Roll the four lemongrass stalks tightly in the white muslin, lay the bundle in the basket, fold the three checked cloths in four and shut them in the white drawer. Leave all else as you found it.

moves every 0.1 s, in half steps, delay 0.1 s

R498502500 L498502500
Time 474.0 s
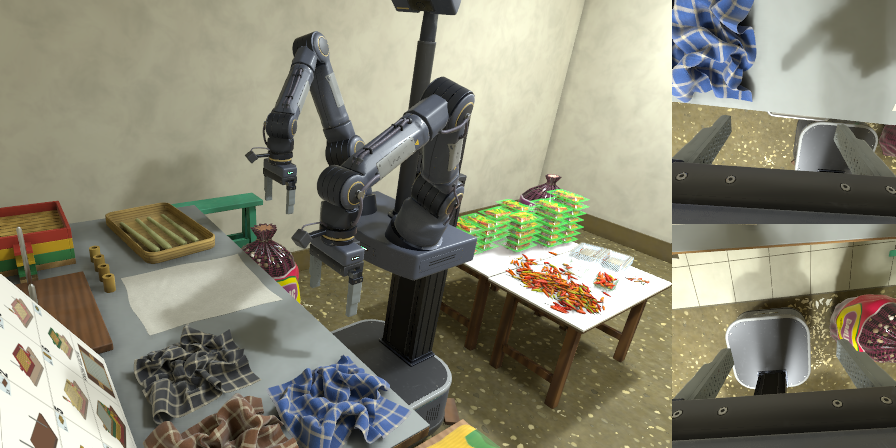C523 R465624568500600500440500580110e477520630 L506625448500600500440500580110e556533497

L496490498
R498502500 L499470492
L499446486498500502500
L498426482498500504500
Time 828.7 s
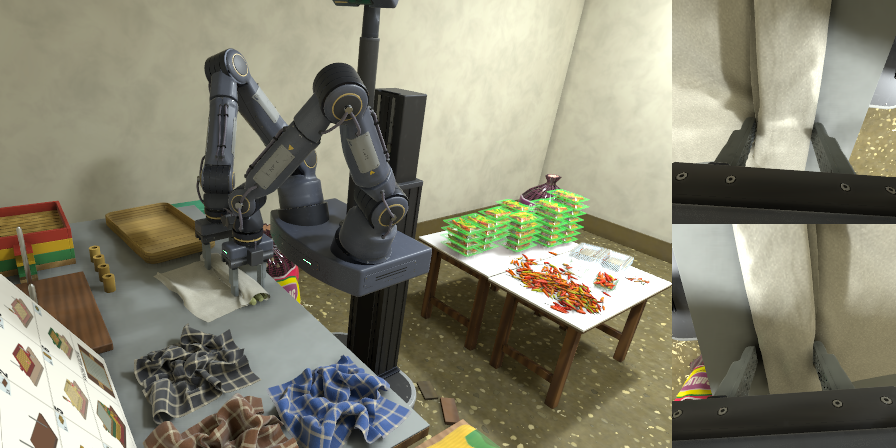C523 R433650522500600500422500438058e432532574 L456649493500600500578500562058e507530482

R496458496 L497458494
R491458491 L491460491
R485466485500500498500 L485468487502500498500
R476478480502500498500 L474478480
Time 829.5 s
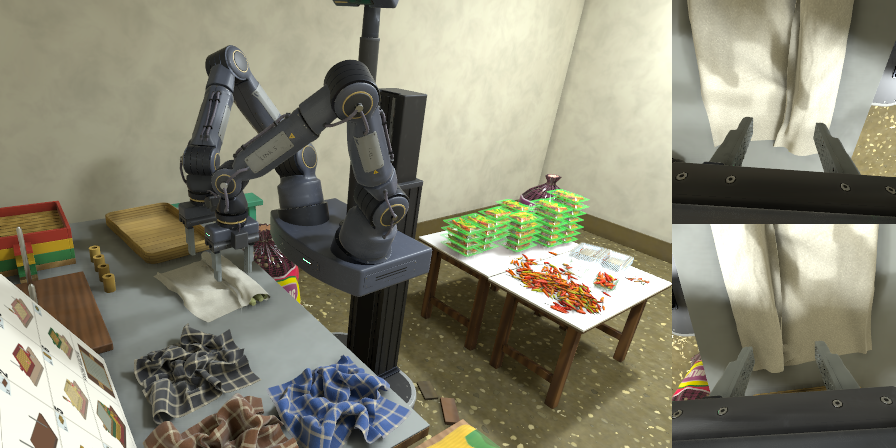C523 R424637516501600501422502438064e431531578 L448637486501600501578498562064e511529481

R463504468 L461504468502500498500
R465512471500500498500 L465512471
R465518471 L465518471500500498500
R466522473502500498500 L466524473500500498500
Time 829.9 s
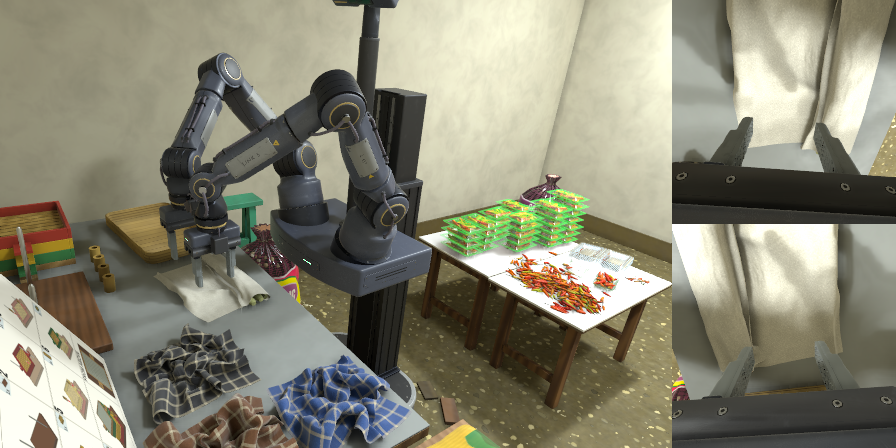C523 R416638509503600502422504438064e427536573 L439638480503600503578496562064e505533478

R470522475 L468524475
R478518480 L478518480500500500500
R487514487 L487512487
R494506495 L497506494
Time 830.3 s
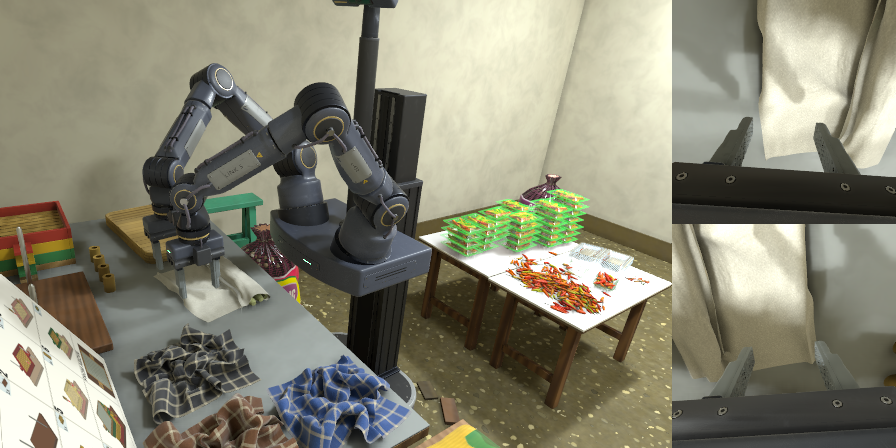C523 R409642504504600503422505438064e423542568 L432642475504600503578495562064e498539476

hold
R502500500
hold
hold
hold
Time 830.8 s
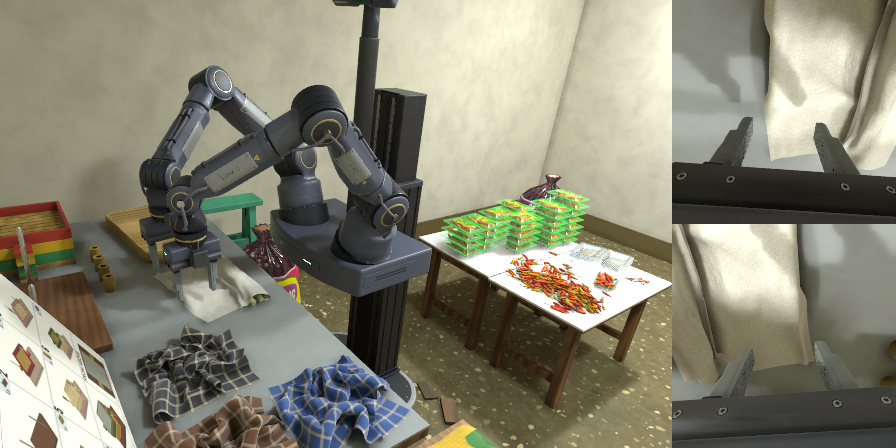C523 R408643503504600503422505438064e423543567 L432643474504600503578495562064e497540475

hold
hold
L504500500
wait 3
R500504496500500500495 L502504496500498500495
R497506494500498500500 L501508494
R491510491500496500500 L499512490502496500500
R489512491500496500500 L499514490500496500500
